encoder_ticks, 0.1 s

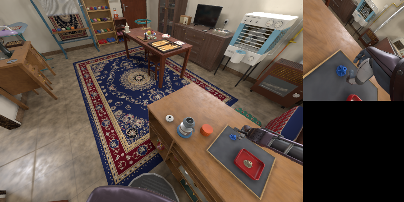R joints 79 58 -122 79 33 -33 92, 545 -401 71, 5 -3 -100, 91 -41 6, 14, tips 14 21 90, 14 58 92, 5 37 62, -8 34 56, -17 33 50. Torso joints 733. Base. Camera 125 22 672, 63 22 -75, 33 -95 0
2950,2710,663,2944,2424,1676,3100,14,14,21,90,14,58,92,5,37,62,-8,34,56,-17,33,50,733,0,0,2048

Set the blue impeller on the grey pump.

2909,2682,676,2891,2411,1702,3117,14,14,21,91,14,57,91,5,37,62,-9,34,56,-18,33,49,733,0,0,2048
